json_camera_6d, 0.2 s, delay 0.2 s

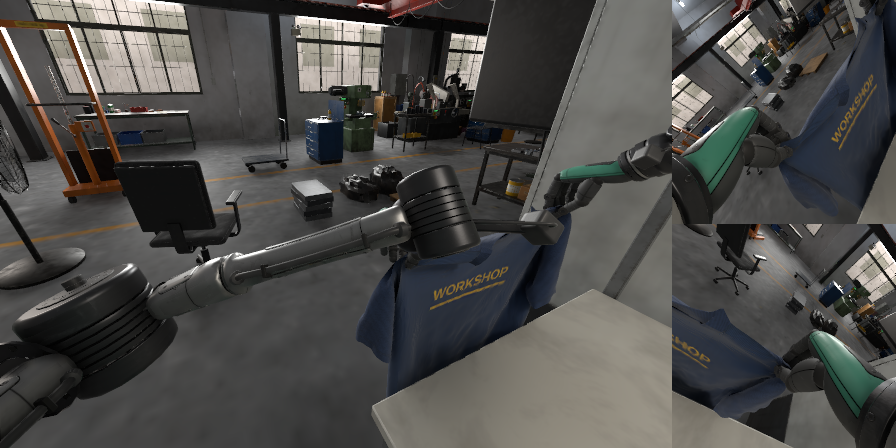R 481 -21 576, -6 83 56, -45 -52 72, 0, tips 22 48 122, 17 59 126, 5 39 120, -13 47 122, -28 50 110. L 121 57 432, 4 71 70, -14 70 -70, 0, tips 14 -42 125, 22 -53 126, 5 -51 127, -12 -47 122, -28 -49 109. Base. Head 0 20. Camera 523, 0 -89 -46
{"right": {"position": [0.481, -0.021, 0.576], "rotation": [-0.891, 0.208, -0.403, -0.449, -0.523, 0.724], "gripper": 0.000, "thumb": [0.022, 0.048, 0.122], "index": [0.017, 0.059, 0.126], "middle": [0.005, 0.039, 0.120], "ring": [-0.013, 0.047, 0.122], "little": [-0.028, 0.050, 0.110]}, "left": {"position": [0.121, 0.057, 0.432], "rotation": [0.990, 0.073, -0.124, -0.139, 0.701, -0.700], "gripper": 0.000, "thumb": [0.014, -0.042, 0.125], "index": [0.022, -0.053, 0.126], "middle": [0.005, -0.051, 0.127], "ring": [-0.012, -0.047, 0.122], "little": [-0.028, -0.049, 0.109]}, "base": [0.000, 0.000, 0.000], "head": [0.001, 0.350]}

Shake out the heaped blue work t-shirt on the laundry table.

{"right": {"position": [0.481, -0.021, 0.576], "rotation": [-0.892, 0.209, -0.400, -0.448, -0.523, 0.725], "gripper": 0.000, "thumb": [0.020, 0.074, 0.106], "index": [0.019, 0.038, 0.117], "middle": [0.005, 0.038, 0.119], "ring": [-0.013, 0.048, 0.122], "little": [-0.028, 0.050, 0.110]}, "left": {"position": [0.120, 0.057, 0.432], "rotation": [0.989, 0.074, -0.125, -0.141, 0.699, -0.701], "gripper": 0.001, "thumb": [0.020, -0.080, 0.103], "index": [0.019, -0.031, 0.115], "middle": [0.005, -0.036, 0.119], "ring": [-0.012, -0.048, 0.122], "little": [-0.028, -0.050, 0.109]}, "base": [0.000, 0.000, 0.000], "head": [0.001, 0.351]}
